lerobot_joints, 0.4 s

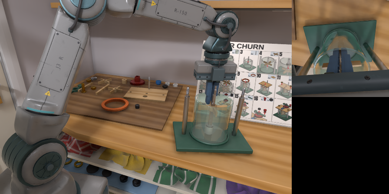R joints 27 23 -41 88 15 75 -78, 329 -428 124, -1 -1 -100, 14 -99 1, 4. Torso joints 393. Base. Camera -259 -333 390, 89 17 -42, 19 -98 0
{"j1.pos": 27.3, "j2.pos": 23.1, "j3.pos": -41.1, "j4.pos": 87.6, "j5.pos": 14.6, "j6.pos": 74.9, "j7.pos": -78.2, "grip.pos": 4, "t1.pos": 393.1, "forward.pos": 0.0, "left.pos": 0.0, "turn_left.pos": 0.0}

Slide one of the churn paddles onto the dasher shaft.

{"j1.pos": 27.9, "j2.pos": 24.9, "j3.pos": -39.8, "j4.pos": 93.2, "j5.pos": 16.0, "j6.pos": 67.7, "j7.pos": -79.3, "grip.pos": 0, "t1.pos": 393.2, "forward.pos": 0.1, "left.pos": 0.0, "turn_left.pos": 0.0}
